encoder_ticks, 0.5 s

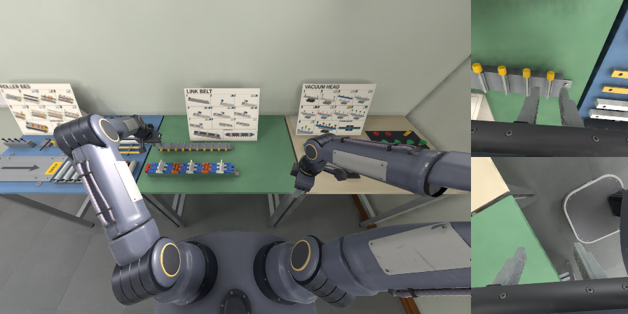R joints 26 5 30 127 -28 54 -46, 321 -233 192, 0 0 -100, -93 37 0, 67. L joints 16 50 -13 67 -1 38 -24, 629 431 80, 34 1 -94, -3 100 0, 27. Torso joints 584. Base. Head 0 53. Camera 47 1 740, 60 0 -80, 0 -100 0
2339,2102,2393,3491,1727,2668,1525,67,2235,2613,1904,2811,2037,2475,1778,27,584,0,0,2048,2048,2651

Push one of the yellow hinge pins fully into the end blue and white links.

2338,2104,2393,3491,1726,2667,1527,67,2250,2643,1910,2810,2039,2443,1771,27,584,0,0,2048,2050,2650
